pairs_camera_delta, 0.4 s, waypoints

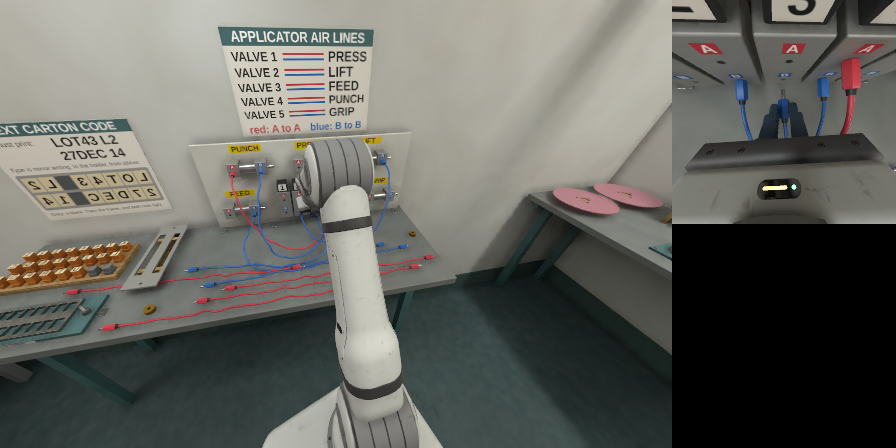R -84 -42 911, 1 40 92, 97 -24 9, 15. Base. Head -29 37. Camera 601, 0 -80 -60

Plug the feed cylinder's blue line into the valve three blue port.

position x=+0 y=-2 z=+3 rotation rx=+0.0 ry=+0.1 rz=+0.1 grip=-14 | base forward=+0 left=+0 turn_left=+0.0
